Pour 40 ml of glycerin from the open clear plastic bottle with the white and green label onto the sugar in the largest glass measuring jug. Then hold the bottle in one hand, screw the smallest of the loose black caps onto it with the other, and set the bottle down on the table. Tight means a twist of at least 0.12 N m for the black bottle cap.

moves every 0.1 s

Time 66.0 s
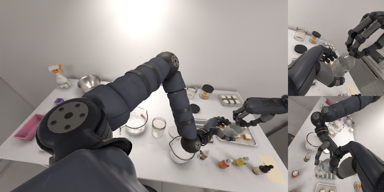C545 R598602316495600501408495538019t517529624i523563625m506562625r489544555l478542551e608554233 L595621317594529484481505402061t515491624i521416625m503415626r487415621l472413609e518556347

Rt501532487
hold
hold
Ri496483493m499485493
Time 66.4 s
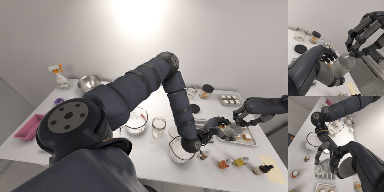C545 R598602316495600501408495538019t514529624i525563625m506562625r489544555l478542551e608554233 L595621317594529484481505402061t515491624i521416625m503415626r487415621l472413609e518556347

Rt504532486
Rt505533486i496482493m500484492
Ri496482493
Rt505534485m500483492
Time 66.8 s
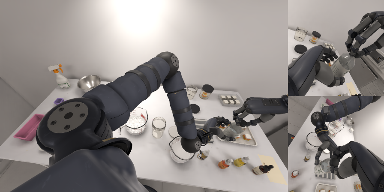C545 R598602316495600501408495538018t515529624i526563625m507562625r489544555l478542551e608554233 L595621317594529484481505402061t515491624i521416625m503415626r487415621l472413609e518556347

Ri495481492
hold
hold
hold
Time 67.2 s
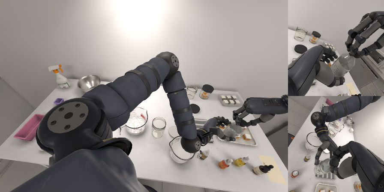C545 R598602316495600501408495538019t515529624i524563625m506562625r489544555l478542551e608554233 L595621317594529484481505402061t515491624i521416625m503415626r487415621l472413609e518556347

hold
hold
hold
hold
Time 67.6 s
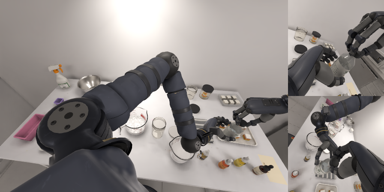C545 R598602316495600501408495538019t515529624i524563625m506562625r489544555l478542551e608554233 L595621317594529484481505402061t515491624i521416625m503415626r487415621l472413609e518556347

Rt505535484
hold
hold
hold
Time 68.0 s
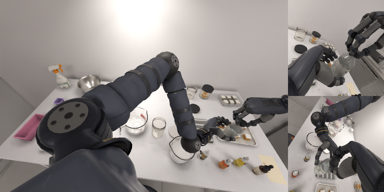C545 R598602316495600501408495538019t517529624i524563625m506562625r489544555l478542551e608554233 L595621317594529484481505402061t515491624i521416625m503415626r487415621l472413609e518556347

hold
Rt501532486i497482493m499486493
Rt500525491i498485495m500489495
Rt499525491
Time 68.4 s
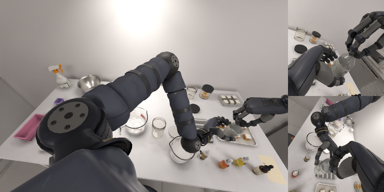C545 R598602316495600501408495538019t518529624i524564625m505562625r489544555l478542551e608554233 L595621317594529484481505402061t515491624i521416625m503415626r487415621l472413609e518556347

hold
hold
hold
Rt501527490
